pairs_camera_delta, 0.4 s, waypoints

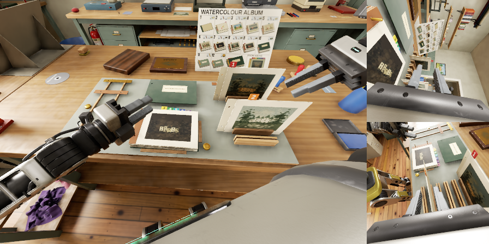R 284 -89 335, -71 40 58, 6 -79 61, 30. L -102 -48 370, 64 -55 53, 16 -59 -80, 30. Base. Head -20 52. Camera 433, 0 -62 -79

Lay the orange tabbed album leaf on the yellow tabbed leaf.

R: position x=+0 y=+0 z=+0 rotation rx=+0.0 ry=+0.0 rz=+0.0 | L: position x=+5 y=+3 z=-49 rotation rx=+14.6 ry=+10.8 rz=-7.1 | base forward=+0 left=+0 turn_left=+0.0
